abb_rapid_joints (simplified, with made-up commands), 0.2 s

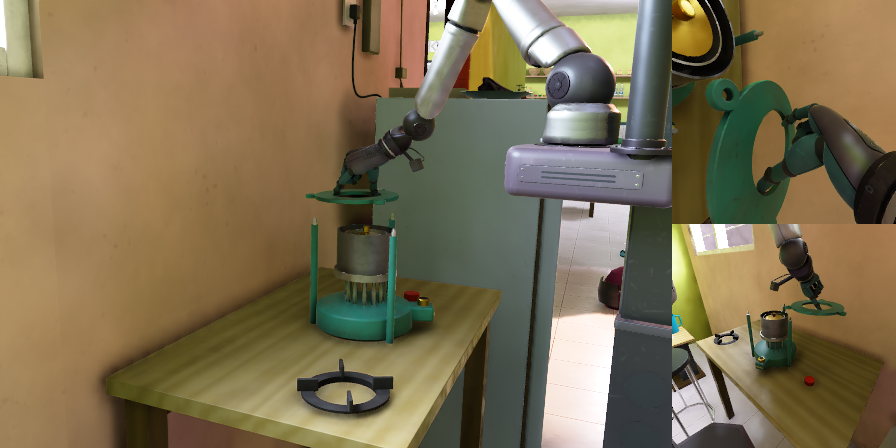R joints 32 48 9 107 -56 -29 -28, 599 -149 282, 48 -37 -80, 64 76 3, 67, tips 22 -14 122, 21 92 126, 7 43 74, -10 40 66, -21 39 59. Torso joints 890. Base. Camera -120 1161 470, 50 -85 -18, -86 -51 2
MoveAbsJ [31.7,47.6,9.3,106.9,-56.1,-28.7,-28.2], v10, fine, tool0;
g_MoveTo 66.9;
Set_thumb [21.9,-14.3,121.7];
Set_index [21.2,92.0,126.3];
Set_middle [6.5,43.2,74.2];
Set_ring [-9.9,40.0,65.8];
Set_little [-21.1,39.2,59.1];
Set_torso [889.7];
Set_base [0.0,0.0,0.0];

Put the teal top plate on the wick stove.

MoveAbsJ [24.7,42.7,7.9,114.7,-43.9,-30.5,-34.8], v300, fine, tool0;
g_MoveTo 96.0;
Set_thumb [21.1,-35.8,109.8];
Set_index [21.4,114.2,120.0];
Set_middle [6.6,43.2,74.3];
Set_ring [-10.0,39.9,65.7];
Set_little [-21.0,39.7,58.5];
